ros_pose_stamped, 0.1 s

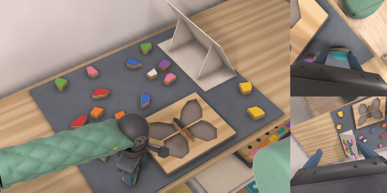R 666 -391 430, 0 0 -100, 0 100 0, 110. L 509 126 37, 0 0 -100, -60 80 0, 58. Camera -71 392 1092, 59 -31 -75, -46 -89 0
right_pose: {position: {x: 0.6659, y: -0.3913, z: 0.4301}, orientation: {x: 0.000, y: -1.000, z: -0.001, w: 0.001}}
right_gripper: {position: 0.1100}
left_pose: {position: {x: 0.5092, y: 0.1259, z: 0.0375}, orientation: {x: 0.318, y: -0.948, z: 0.000, w: 0.000}}
left_gripper: {position: 0.0577}

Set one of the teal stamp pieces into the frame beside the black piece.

right_pose: {position: {x: 0.6657, y: -0.3913, z: 0.4302}, orientation: {x: 0.001, y: -1.000, z: 0.000, w: 0.001}}
left_pose: {position: {x: 0.5128, y: 0.1175, z: 0.0648}, orientation: {x: 0.335, y: -0.942, z: 0.000, w: 0.001}}
left_gripper: {position: 0.0537}
